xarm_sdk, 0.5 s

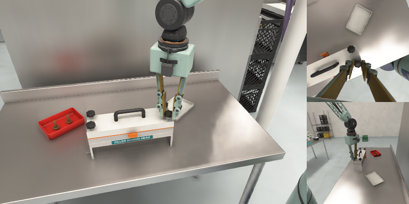R 469 -382 1017, 0 0 -100, -84 54 0, 30. Base. Camera 674 234 1505, -19 -80 -57, -97 23 1
arm.set_servo_cartesian([468.6, -382.0, 1016.9, -180.0, 0.1, -122.8])
arm.set_gripper_position(143)
base.move(0.0, 0.0, 0.0)

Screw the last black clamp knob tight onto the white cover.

arm.set_servo_cartesian([468.6, -382.0, 1015.3, -180.0, 0.2, -169.4])
arm.set_gripper_position(1)
base.move(-0.1, 0.0, 0.0)
